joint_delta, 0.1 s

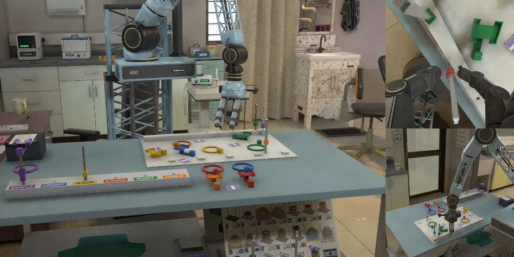R joints -45 36 -5 129 0 14 79, 444 311 59, 5 -3 -100, 79 -61 6, 28, tips 0 -27 175, 30 124 157, 0 25 178, -30 124 157. Torso joints 603. Base. Camera 2092 -330 524, -93 26 -27, 27 96 -1

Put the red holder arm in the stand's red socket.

R502500500500500499499499t500501500i500501500m500500500r500501500 B500500500
